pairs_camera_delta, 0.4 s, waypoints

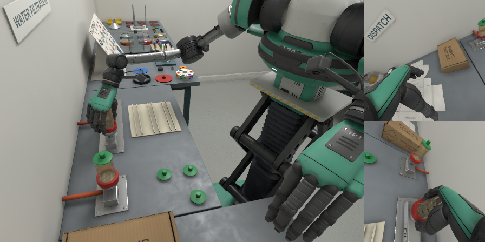R -261 13 795, -12 79 61, -29 55 -78, 54, tips 15 12 124, 22 81 125, 4 81 125, -12 75 122, -27 77 109. L 180 120 348, -4 80 59, 82 -31 48, 96, tips 15 12 123, 21 -106 124, 4 -106 125, -13 -107 122, -28 -104 102. Camera 585, 3 -80 -60

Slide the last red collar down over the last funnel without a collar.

R: position x=+0 y=+1 z=-2 rotation rx=-1.7 ry=+40.7 rz=+31.4 grip=-15 thumb thumb_x=+1 thumb_y=+16 thumb_z=-2 index index_x=-1 index_y=-9 index_z=-1 middle middle_x=+0 middle_y=-6 middle_z=-1 ring ring_x=+0 ring_y=-1 ring_z=+0 little little_x=+0 little_y=-1 little_z=+0 | L: position x=+0 y=-1 z=+0 rotation rx=+0.4 ry=+0.1 rz=-0.2
